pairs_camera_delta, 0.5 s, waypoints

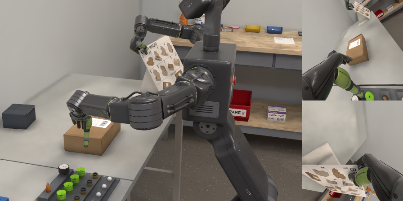R -36 -251 2329, 52 47 71, -85 20 49, 0, tips 15 38 123, 23 49 125, 4 52 125, -12 55 121, -28 49 110. L -237 126 1601, -5 87 49, 11 49 -86, 96, tips 15 12 123, 21 -104 125, 4 -106 125, -12 -107 122, -28 -104 102. Base. Camera 1704, 1 -93 -36

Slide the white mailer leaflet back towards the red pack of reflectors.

R: position x=+2 y=+15 z=-39 rotation rx=+0.4 ry=-2.2 rz=-1.1 thumb thumb_x=+3 thumb_y=+24 thumb_z=-11 index index_x=-3 index_y=-12 index_z=-6 middle middle_x=+1 middle_y=-8 middle_z=-4 ring ring_x=+0 ring_y=-1 ring_z=+0 little little_x=+0 little_y=+0 little_z=+0 | L: position x=+0 y=+0 z=+0 rotation rx=+0.1 ry=+0.0 rz=+0.0 thumb thumb_x=+0 thumb_y=+0 thumb_z=+0 index index_x=+0 index_y=-2 index_z=+0 middle middle_x=+0 middle_y=+0 middle_z=+0 ring ring_x=+0 ring_y=+0 ring_z=+0 little little_x=+0 little_y=-1 little_z=+0 | base forward=+0 left=+0 turn_left=+0.0
